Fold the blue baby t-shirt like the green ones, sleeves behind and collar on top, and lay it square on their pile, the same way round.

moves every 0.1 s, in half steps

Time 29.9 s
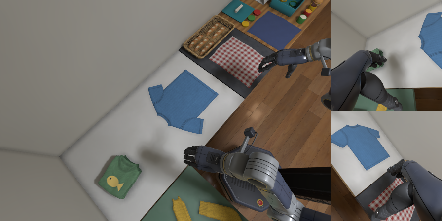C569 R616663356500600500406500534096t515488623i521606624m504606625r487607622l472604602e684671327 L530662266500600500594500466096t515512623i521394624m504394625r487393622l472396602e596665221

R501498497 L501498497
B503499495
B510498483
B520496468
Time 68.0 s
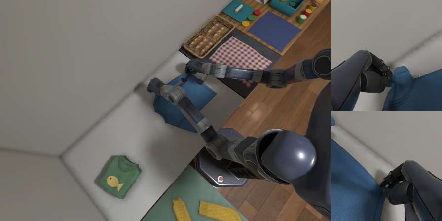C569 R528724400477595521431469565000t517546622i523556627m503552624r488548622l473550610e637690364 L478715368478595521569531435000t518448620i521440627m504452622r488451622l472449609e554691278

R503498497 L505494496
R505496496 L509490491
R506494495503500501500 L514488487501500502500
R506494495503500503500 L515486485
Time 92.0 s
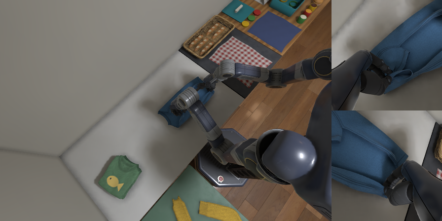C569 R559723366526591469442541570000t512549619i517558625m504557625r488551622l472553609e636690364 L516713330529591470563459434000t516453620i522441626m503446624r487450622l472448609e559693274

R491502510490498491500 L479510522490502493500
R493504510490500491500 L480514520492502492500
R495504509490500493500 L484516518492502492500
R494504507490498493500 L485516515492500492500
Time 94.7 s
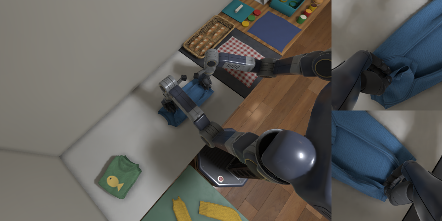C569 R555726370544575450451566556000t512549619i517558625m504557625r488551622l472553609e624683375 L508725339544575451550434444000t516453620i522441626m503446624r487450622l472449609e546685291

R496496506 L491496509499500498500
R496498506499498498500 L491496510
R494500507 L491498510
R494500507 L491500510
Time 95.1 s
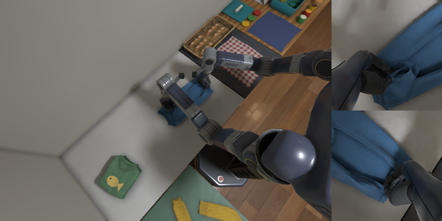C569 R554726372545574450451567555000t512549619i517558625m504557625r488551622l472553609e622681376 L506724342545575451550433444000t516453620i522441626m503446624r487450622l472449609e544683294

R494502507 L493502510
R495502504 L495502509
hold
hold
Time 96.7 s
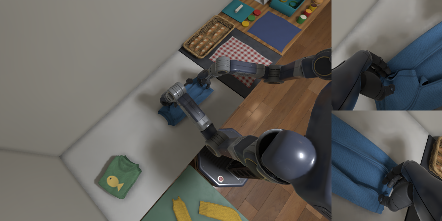C569 R551724375519596479436529571025t515527624i521567625m504567625r488567622l472570609e634688369 L503723346521595477563469429026t515474624i521433625m504433625r487432622l472430609e553690282

R501498497518500516500t500497500i500503500m500503500r500503500l500503500 L500496500518500516500r500497500
R501498497518500516500 L500498500517500514500t500504500i500497500m500496500r500497500l500496500
R501500497517500514500t500498500i500502500m500502500r500502500l500502500 L498498501515500513500i500497500m500497500r500497500
R502500499515500513500m500501500 L498500501514500511500t500503500l500497500
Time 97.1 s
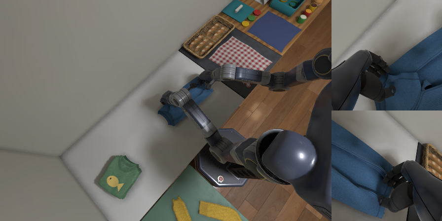C569 R551725375508599491434512574031t515524624i521570625m504570625r487570622l472572609e640691360 L502723346510599489566485426034t514477624i521429625m504428625r487428622l472426609e558693275

R502498499514500511500 L500500500511500510500
R501498497508500508500 L502498499508500508500
hold
hold
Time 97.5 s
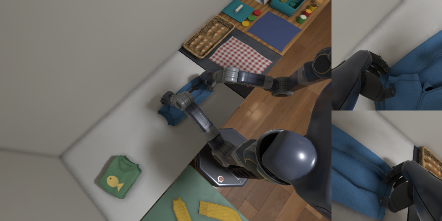C569 R551724375503600496434505575032t515524624i521570625m504570625r487571622l472573609e642693353 L502723347506600494566492426036t514479624i521428625m504428625r487427622l472425609e561694272

hold
hold
R507490501503496501500 L500496496500504500500t501499500r500501500l500501500
R512480503503494501500e508500499 L500490496501510502500t501498500m500501500
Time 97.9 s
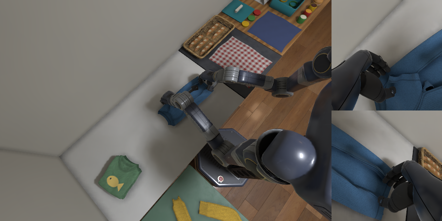C569 R551723376503600497432504573032t515524624i521570625m504570625r487571622l472573609e643693353 L501722346505600494565492424036t515478624i521428625m504428625r487427622l472425609e560694272

R516474502500492500500 L500488496503514501500t500499500i500501500
R517474503500492500500 L498488496503516501500t500499500i501500500r500501500l500501500
R519474504501490502500 L498488495503518501500t500495499i500503499m500502499l500501500
R522474505501490502500 L499488492503518501500t500499500i500502500m500502500r500502500l500502500
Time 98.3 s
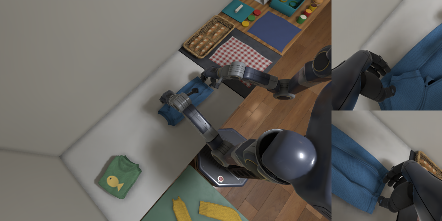C569 R555717377503600497427504569032t515524624i521570625m504570625r487571622l472573609e645694350 L501720346504600495554494416031t515475624i521430625m504429625r487429622l472426609e560694272

R526478504500488500500 L499488492503520501500t500496500r500501500
R528480503500486500500 L499488492503520501500t500501501r500501500
R529480507501486502500 L499490492503522503500t500497500i500501500m500501500
R533482510503484501500e465498387 L498494490503524503500t500501500i500501500r500501500l500501500
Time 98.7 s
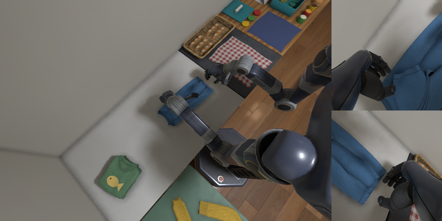C569 R561713379502600498421503561032t515524624i521570625m504570625r487571622l472573609e644695336 L500718344501600497540497408029t515474624i521431625m504431625r487430622l472428609e559694271

R538482507503482501500e465492406 L497496488503526501500
R542484505503482501500 L495496489503528501500t500501500r500501500
R543486509503480501500 L495496489504528500500
R544486511501478502500 L496496486504528500500r500501500l500501500
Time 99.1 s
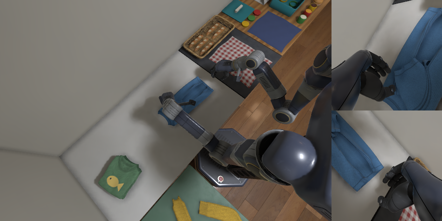C569 R569709381501600500412501548032t515524624i521570625m504570625r487571622l472573609e639693320 L499717342500600499519499402029t515475624i521431625m504431625r487431622l472429609e557693272

R547486512501478502500 L498496486503530501500i500501500m500501500
R549486511500480500500 L496496486503532501500t500499500i500499500r500501500
R548488509500480500500 L495498485502532499500t500495499i500502500
R549490511500478500500 L495498485502532499500t500499500i500499500l500501500
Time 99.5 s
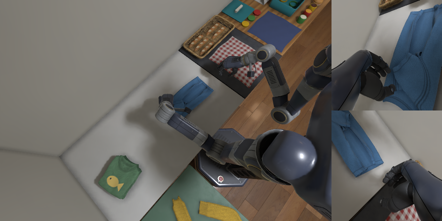C569 R580707384500600500406500534032t515524624i521570625m504570625r487571622l472573609e637693319 L498717339500600501495501400026t515473624i521432625m504432625r487432622l472429609e554692274

R549490511500478500500 L495498485504530500500t500496500i500502500m500501500
R548492509500478500500 L495498485504530500500t500501500i501500500
R546492510500480500500 L495500485502530499500t500501500i500501500
R543494509500480500500 L496500486502530499500
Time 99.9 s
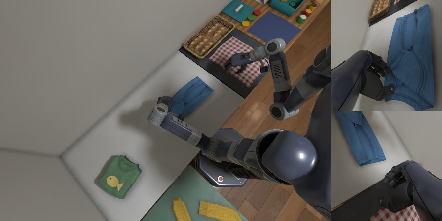C569 R590705386499600500402499518032t515524624i521570625m504570625r487571622l472573609e637693323 L496717336501600504472504404026t515473624i521432625m504433625r487432622l472430609e549691276

R543494509499480498500 L497502488504528498500
R543494509499480498500 L497502488502528499500r500501500
R541496508500482500500 L497504488502526499500i500501500
R540496506500482500500 L497506488502526499500
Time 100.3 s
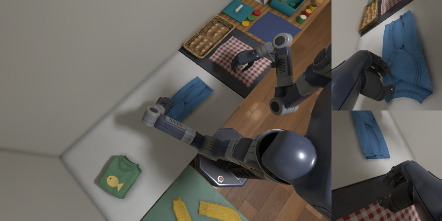C569 R599704389500600500400500503032t515524624i521570625m504570625r487571622l472573609e639694329 L495718333503600505452506412026t515473624i521433625m504433625r487433622l472430609e544689277

R538496507500482500500 L497508488502524499500
R536496506500484500500 L498506490502522499500
R534496507499486498500 L499506492501522497500
R531496506500486500500 L499508492502520499500l500501500
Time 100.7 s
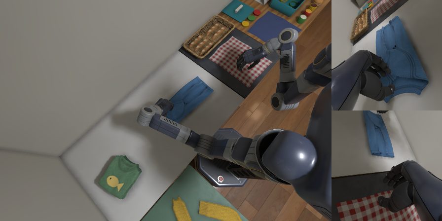C569 R606703390500600500400500490032t515524624i521570625m504570625r487571622l472573609e642695335 L495719332505600506437508422026t515473624i521434625m504433625r487433622l472430609e539687278

R522494510503488501500e528498525 L499506492502516499500t500496499i500502499m500501499
R519494509502490499500e547496523 L499504494500512500500t500501500i500499500m499500500
R523502498497492499500e554494513 L499504494500512500500t500497500i500502500m500501500
R524506496497492499500e538496507 L499504494500512500500t501494499i500503500m500502500
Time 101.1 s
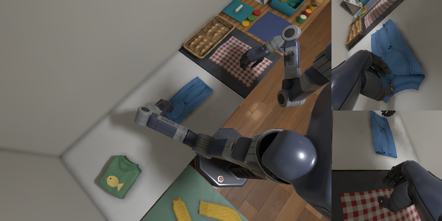C569 R611703392500600500401500483032t515524624i521570625m504570625r487571622l472573609e650694339 L494721330506600506430508429023t515472624i521434625m504433625r487433622l472431609e537686279

R522502499500492500500e521498508 L499504494502510499500t501490498i500505499
R511498500e510498507 L500504496502506499500t500502500i500498500m500499500
Re502498504 Lt499506501m500499500
Li500496501
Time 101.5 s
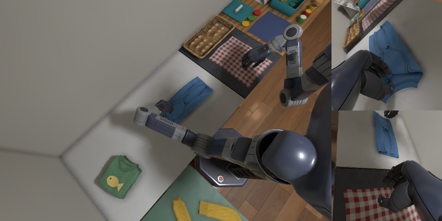C569 R613703392500600500402500480032t515524624i521570625m504570625r487571622l472573609e652694340 L494722330506600506427509432022t515471624i521434625m504434625r487433622l472431609e535685279

L502498499
hold
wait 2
R501502497
hold
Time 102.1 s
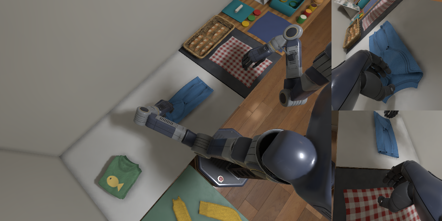C569 R613703392500600501402500480032t515524624i521570625m504570625r487571622l472573609e652694339 L494721330506600506427509432025t515473624i521433625m504434625r487433622l472431609e535685279

hold
Lt500501500i500499500m500499500r500499500l501499500
R502498499498506501500 L502500499t500504500i500496500m500496500r500496500l501496500
R503498501499512503500 L502502499
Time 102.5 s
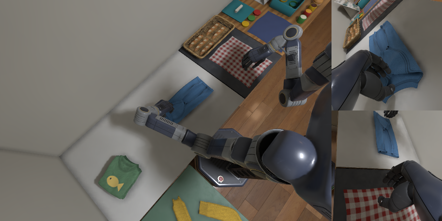C569 R613703392500600500402500482032t515524624i521570625m504570625r487571622l472573609e651694339 L494722330506600506427509432027t515474624i521432625m504433625r487432622l473430609e535685279

R503500501500516504500e463504481 L504504498501500497500l500497500
R502500499500520504500 L506506499503500497500
R500498500500524504500 L506508499503500497500
R501498502501528506500 L506510499503500497500
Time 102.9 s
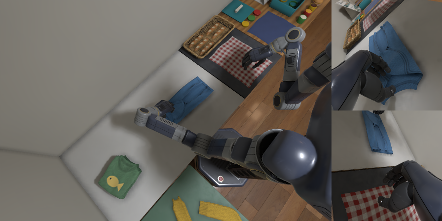C569 R613703392496600500400496497032t515524624i521570625m504570625r487571622l472573609e643694334 L495723330509599508427512432032t515476624i521429625m504430625r487429622l473427609e536685279

R503500501501530506500 L506510499503500497500
R503500501501530506500e456496469 L505512498504500498500
R503500501501528506500 L504514498504500498500
R502500499502526505500e466494469 L502514499
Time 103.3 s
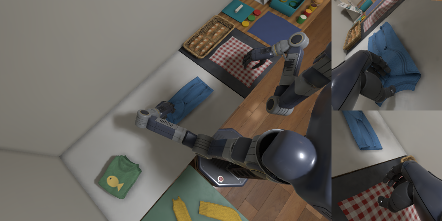C569 R613703393491600501402491519032t515524624i521570625m504570625r487571622l472573609e632694327 L496726330511599510428515433032t515476624i521429625m504430625r487429622l473427609e537686278

R503498501502526505500 L502510499
R503498501502522505500e479492472 L502508499
R503500501502518504500 L502508499501500497500
R502500499501514502500 L502506499
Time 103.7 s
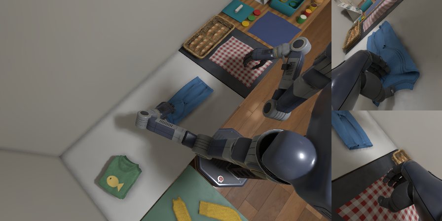C569 R613703393488599505408487536032t515524624i521570625m504570625r487571622l472573609e627692321 L496728330511599511428516433032t515476624i521429625m504430625r487429622l473427609e536686278

R502500499501508502500 L502506499500500500500
Lt501501501
hold
hold
L504506498
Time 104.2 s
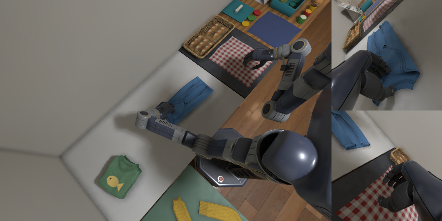C569 R613703393487599505409486539032t515524624i521570625m504570625r487571622l472573609e625691320 L496728330511599511428515433032t515476624i521429625m504430625r487429622l473427609e536686278

Lr500503500l500503500
L504506500t501494499i500504499m500501500r500506500l500506500
L506504499t501486496i500508498m500503499
L507504501501500497500t502476492i500513496m500506498
L505502502t503470488i499516495m500509497r500502500l500502500
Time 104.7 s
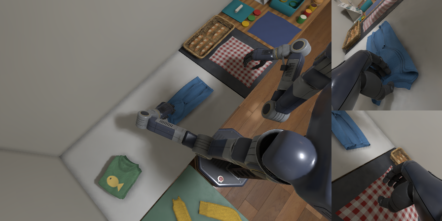C569 R613703393487599505409486539032t515524624i521570625m504570625r487571622l472573609e625691320 L497729331512599511428516433014t516463621i521437623m504433624r487434622l473433609e537686278

L505498502502500499500t503476489i499514496m500509498r500502500l500502500
L505498502t501488495i500508498r500503500l500503500
L504498500502500499500t498519508i501494503m500497503r500502500l500501500
L504500500t499516507i500495502r500504500l500503500
